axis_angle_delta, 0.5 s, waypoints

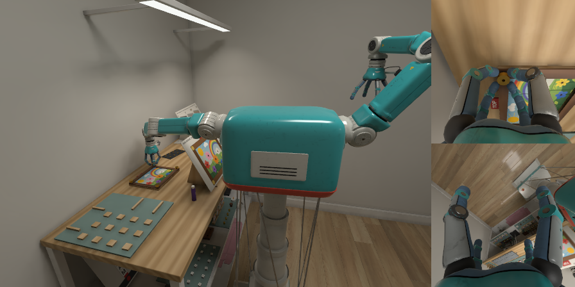R 278 -395 464, 0 0 -100, 0 100 0, 126, tips 0 -73 123, 72 0 123, 0 72 123, -72 0 123. L 326 758 36, -1 0 -100, 63 -77 -1, 25, tips 0 19 123, 19 0 123, 0 -19 123, -19 0 122. Base. Camera -875 33 654, 91 23 -35, 23 -97 -4

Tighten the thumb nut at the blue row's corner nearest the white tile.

right position: 0.0 0.0 0.0; index: 0.0 0.0 0.0; ring: 0.0 0.0 0.0
left position: 0.0 0.0 0.2; rotation: 0.00 0.00 1.00 66.6; gripper: 2.7; thumb: 0.0 0.1 0.1; index: 0.2 0.0 0.0; middle: 0.0 -0.1 0.0; ring: -0.1 0.0 0.1
base: 0.0 0.0 0.0
